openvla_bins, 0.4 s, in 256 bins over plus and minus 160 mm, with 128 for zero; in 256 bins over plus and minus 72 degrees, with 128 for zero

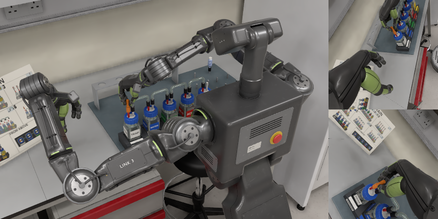R -133 -27 1403, -11 72 68, -85 -42 32, 4, tips 15 37 124, 24 57 125, 6 56 125, -10 41 61, -21 40 55. L -301 40 1213, 1 81 59, -28 57 -77, 60, tips 15 -9 124, 24 -85 125, 6 -85 126, -10 -40 66, -22 -40 59. Base. Camera 1038, -2 -80 -60

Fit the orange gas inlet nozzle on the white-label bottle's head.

128 131 130 128 128 128 0 128 128 128 128 128 128 128 128 128 128 128 128 128 128 128 128 128 128 128 128 128 161 128 128 128 128 128 128 128 128 128 128 128 128 128 128 128 128 128 128
